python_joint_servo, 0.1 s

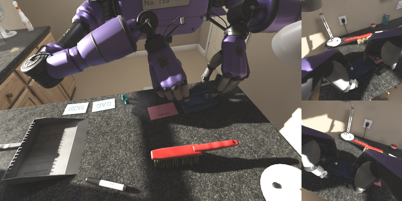R joints 78 32 -73 133 50 -90 102, 577 -7 945, -9 37 -92, 99 -1 -10, 24, tips 26 46 218, 27 118 220, 10 76 130, -17 71 116, -37 68 104. L joints 82 47 -75 138 58 -81 97, 571 104 948, -12 -37 -92, -99 1 13, 25, tips 26 -46 218, 28 -117 220, 10 -76 130, -18 -71 116, -37 -69 104. Torso joints 394. Camera 1068 -201 1423, -71 5 -70, 14 99 -7
right.servo_j([1.364, 0.555, -1.280, 2.325, 0.875, -1.577, 1.788])
right.gripper.move(0.024)
right.move_thumb(0.026, 0.046, 0.218)
right.move_index(0.027, 0.118, 0.220)
right.move_middle(0.010, 0.076, 0.130)
right.move_ring(-0.017, 0.071, 0.116)
right.move_little(-0.037, 0.068, 0.104)
left.servo_j([1.426, 0.820, -1.308, 2.404, 1.004, -1.405, 1.695])
left.gripper.move(0.025)
left.move_thumb(0.026, -0.046, 0.218)
left.move_index(0.028, -0.117, 0.220)
left.move_middle(0.010, -0.076, 0.130)
left.move_ring(-0.018, -0.071, 0.116)
left.move_little(-0.037, -0.069, 0.104)
torso.move(0.394)

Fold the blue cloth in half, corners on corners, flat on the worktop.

right.servo_j([1.366, 0.557, -1.282, 2.315, 0.872, -1.565, 1.783])
right.gripper.move(0.025)
right.move_middle(0.011, 0.076, 0.131)
right.move_ring(-0.017, 0.071, 0.115)
left.servo_j([1.422, 0.821, -1.308, 2.391, 1.000, -1.398, 1.685])
left.gripper.move(0.024)
left.move_thumb(0.027, -0.047, 0.218)
left.move_index(0.027, -0.118, 0.220)
left.move_middle(0.009, -0.076, 0.130)
left.move_little(-0.036, -0.069, 0.104)
